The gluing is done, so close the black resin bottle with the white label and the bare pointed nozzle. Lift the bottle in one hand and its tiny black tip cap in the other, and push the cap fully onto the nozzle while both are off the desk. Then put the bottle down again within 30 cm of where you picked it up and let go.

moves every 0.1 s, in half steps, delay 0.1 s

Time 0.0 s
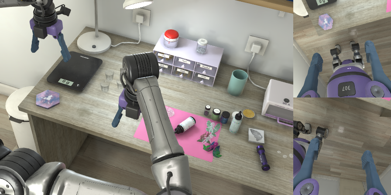C546 R506688402500600500594500467100e525660329 L437687475500600500594500467100e359644464

hold
R499504506
R501510516502500498500
R503522534504502498500
R503536552506504499500e504482526
R504546571508504497500e507482539
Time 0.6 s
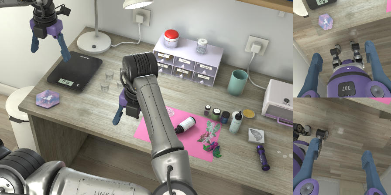C546 R507692407501600502594500466100e525658330 L437687475500600500594500467100e359644464

R503556583510502495460
R502560589510502495460
R504562589510504497460e502482566
R504564591512504497460e502494568
R504564591512504497460e498492574
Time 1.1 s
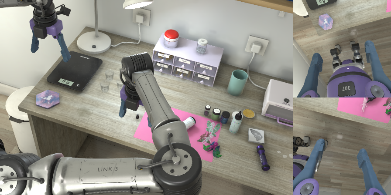C546 R508708430505599509593499463066e526651346 L437687475500600500594500467100e359644464

R504562591510502495476e493490578
R504562591510502495500e489494581
R504564591512504497500
R504564591512504497500
R504564589510504495500
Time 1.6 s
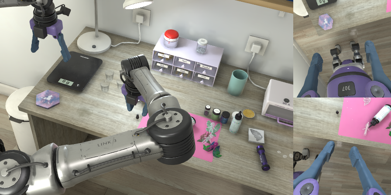C546 R509725455508598518592499460036e524650368 L437687475500600500594500467100e359644464

R504564589510504495500
R505562583512504495500
R504562573512504497500
R503556554512502497500
R503548534510502495500e485520529
